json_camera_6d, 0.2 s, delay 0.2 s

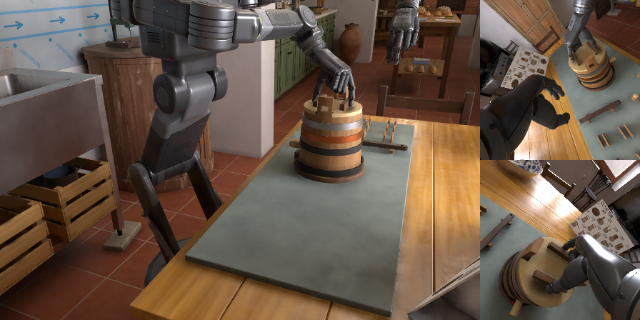R 256 -165 1087, 1 93 37, 87 18 -47, 59, tips 14 -4 125, 15 94 126, 6 45 63, -10 43 56, -22 42 51. L 448 -298 1162, 2 91 41, 40 -38 83, 38, tips 15 -20 124, 24 -73 126, 7 -73 125, -10 -40 66, -21 -39 60. Base. Camera 1315, -2 -91 -41
{"right": {"position": [0.256, -0.165, 1.087], "rotation": [0.501, -0.327, 0.801, 0.865, 0.182, -0.467], "gripper": 0.059, "thumb": [0.014, -0.004, 0.125], "index": [0.015, 0.094, 0.126], "middle": [0.006, 0.045, 0.063], "ring": [-0.010, 0.043, 0.056], "little": [-0.022, 0.042, 0.051]}, "left": {"position": [0.448, -0.298, 1.162], "rotation": [-0.915, -0.148, 0.374, 0.402, -0.377, 0.834], "gripper": 0.038, "thumb": [0.015, -0.020, 0.124], "index": [0.024, -0.073, 0.126], "middle": [0.007, -0.073, 0.125], "ring": [-0.010, -0.040, 0.066], "little": [-0.021, -0.039, 0.060]}, "base": [0.000, 0.000, 0.000]}

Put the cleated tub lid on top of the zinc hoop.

{"right": {"position": [0.256, -0.164, 1.088], "rotation": [0.501, -0.326, 0.802, 0.865, 0.183, -0.466], "gripper": 0.061, "thumb": [0.014, -0.005, 0.125], "index": [0.015, 0.097, 0.126], "middle": [0.006, 0.045, 0.063], "ring": [-0.010, 0.043, 0.056], "little": [-0.022, 0.042, 0.051]}, "left": {"position": [0.448, -0.255, 1.178], "rotation": [-0.915, -0.148, 0.375, 0.402, -0.377, 0.834], "gripper": 0.038, "thumb": [0.015, -0.020, 0.124], "index": [0.024, -0.074, 0.126], "middle": [0.006, -0.073, 0.125], "ring": [-0.010, -0.040, 0.066], "little": [-0.021, -0.039, 0.060]}, "base": [0.000, 0.000, 0.000]}
